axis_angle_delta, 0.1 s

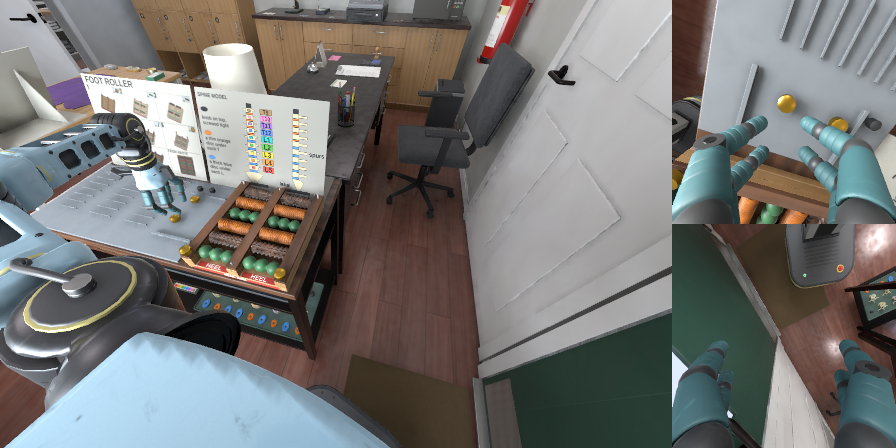R 316 -300 264, 0 0 -100, 16 99 0, 112, tips 19 -66 131, 19 66 131, -19 66 131, -19 -66 131. L 271 695 79, 0 -1 -100, 78 63 0, 33, tips 19 25 131, 19 -25 131, -19 -25 131, -19 24 131. Base. Head 33 49. Camera 117 44 550, 55 36 -75, 55 -84 0

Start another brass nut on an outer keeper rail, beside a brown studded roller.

right position: 0.0 0.0 0.0
left position: 0.4 0.8 -2.2; rotation: 0.72 -0.01 0.69 0.8; gripper: 3.3; thumb: 0.0 0.0 0.0; index: 0.0 0.0 0.0; middle: 0.0 0.0 0.0; ring: 0.0 -0.1 0.0
base: 0.0 0.0 0.0
